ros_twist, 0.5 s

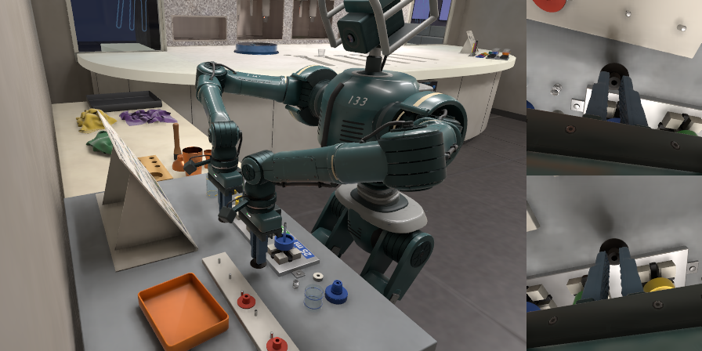R 411 -62 63, -1 0 -100, 2 -100 0, 14. L 412 128 50, -1 0 -100, 1 -100 0, 14. Base. Camera 741 735 548, -44 -80 -41, -88 47 3

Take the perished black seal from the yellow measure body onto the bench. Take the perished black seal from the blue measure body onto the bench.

right_twist: {linear: {x: 0.000, y: 0.001, z: -0.066}, angular: {x: 0.00, y: 0.00, z: 0.00}}
right_gripper: {position: 0.008}
left_twist: {linear: {x: -0.001, y: 0.000, z: -0.047}, angular: {x: 0.00, y: 0.00, z: 0.00}}
left_gripper: {position: 0.008}
cmd_vel: {linear: {x: 0.000, y: 0.000}, angular: {z: 0.000}}
